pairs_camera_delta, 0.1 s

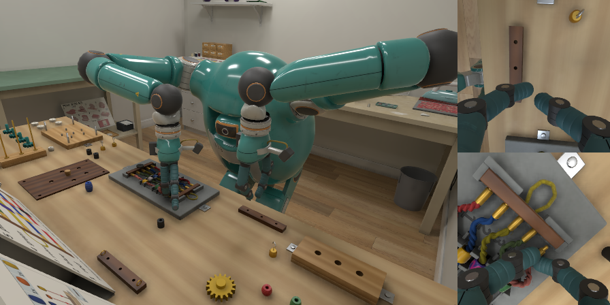R -150 100 735, -3 95 32, 18 32 -93, 40, tips 0 -2 141, 12 104 128, -12 6 144. L 52 87 634, -1 88 47, -61 37 -70, 48, tips 0 9 145, 12 -9 146, -12 -103 128. Base. Camera 434, 4 -91 -42

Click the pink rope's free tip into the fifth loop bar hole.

R: position x=+2 y=-1 z=+3 rotation rx=+0.1 ry=-1.4 rz=-0.6 grip=-15 thumb thumb_x=+0 thumb_y=+17 thumb_z=-12 index index_x=+0 index_y=+0 index_z=+0 middle middle_x=+0 middle_y=-19 middle_z=-11 | L: position x=+0 y=+0 z=+0 grip=+1 thumb thumb_x=+0 thumb_y=+0 thumb_z=+0 index index_x=+0 index_y=+0 index_z=+0 middle middle_x=+0 middle_y=+0 middle_z=+0 | base forward=+0 left=+0 turn_left=+0.0
